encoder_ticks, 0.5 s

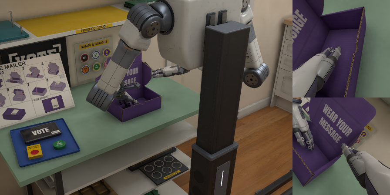R joints -20 17 -11 114 21 -39 -11, 413 -164 932, 23 10 -97, 89 38 25, 27, tips 56 104 74, 22 142 99, 4 150 106, -18 145 97, -40 123 85. L joints 17 25 -52 84 40 -53 -7, 417 76 834, -23 7 -97, -64 74 21, 30, tips 55 -104 74, 27 -143 97, -1 -154 101, -18 -145 97, -40 -123 85. Torso joints 926. Base. Camera -900 934 1766, 71 -53 -47, -59 -80 0
1816,2247,1927,3340,2287,1606,1926,27,56,104,74,22,142,99,4,150,106,-18,145,97,-40,123,85,2245,2328,1460,3003,2501,1441,1968,30,55,-104,74,27,-143,97,-1,-154,101,-18,-145,97,-40,-123,85,926,0,0,2048

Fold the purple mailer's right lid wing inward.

1867,2174,1825,3280,2129,1609,2016,28,55,104,74,32,144,93,4,153,102,-18,145,97,-40,123,85,2260,2313,1451,2972,2506,1408,1969,15,55,-104,74,26,-142,97,3,-140,115,-18,-145,97,-39,-122,86,926,0,0,2048
